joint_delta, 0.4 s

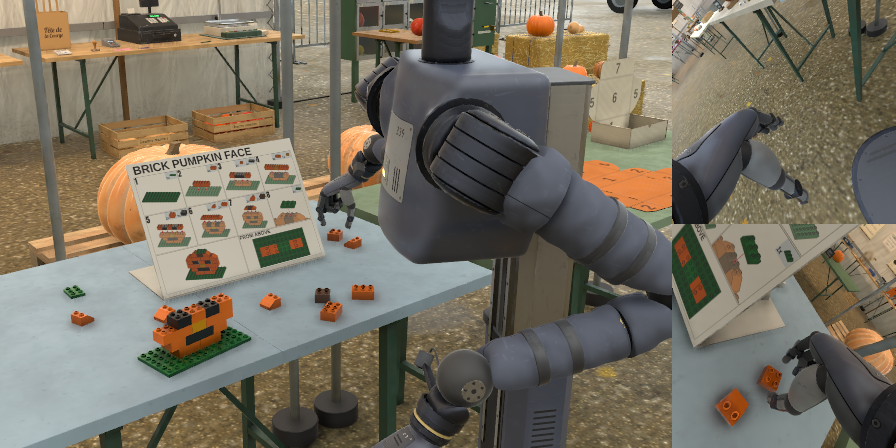R joints -40 37 76 60 77 -64 -56, 69 -777 845, 0 0 -100, 88 -48 0, 32, tips 15 14 125, 15 79 126, 6 43 74, -10 40 66, -22 39 60. L joints -60 6 6 136 6 -43 6, 186 249 795, -6 -2 -100, -100 -6 6, 96, tips 15 12 123, 21 -106 124, 4 -106 125, -13 -107 122, -28 -104 102. Torso joints 769. Base. Camera 416 1112 1523, -17 -93 -34, -98 18 0

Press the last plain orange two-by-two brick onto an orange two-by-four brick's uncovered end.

R525503483458499519466489t500507500i500490500m500500500r500500500l500500500 L500500500500501501500500 B500500500
